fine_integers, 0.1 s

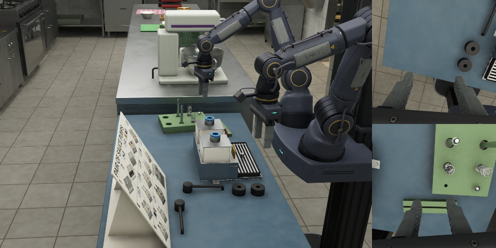R 439 -301 182, 0 1 -100, 28 -96 -1, 35. L 341 352 271, 0 0 -100, 17 -98 0, 58. Base. Camera 668 1473 820, -8 -91 -40, -100 8 1
43908,-30112,18167,-31035,-4464,-35,3466,34057,35209,27079,-31264,-2732,31,5818,0,0,0

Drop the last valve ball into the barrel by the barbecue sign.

43924,-35851,17606,-31054,-4328,-21,3466,34052,35233,27075,-31260,-2732,28,5818,3,-2,2
